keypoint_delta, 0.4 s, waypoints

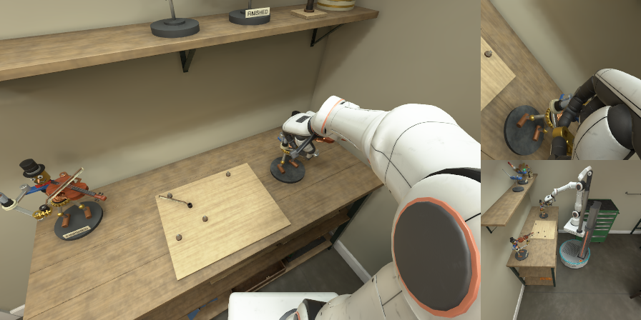R 210 530 575, 28 94 19, -48 -3 88, 6, tips 24 46 154, 26 83 157, 9 64 89, -15 61 80, -31 60 72. Base. Head 0 45. Camera 803, 0 71 71, 100 0 0

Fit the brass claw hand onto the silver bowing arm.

R581520537502497509508498499t501510496i502488494m500500500r500501500l501499501 B499500500
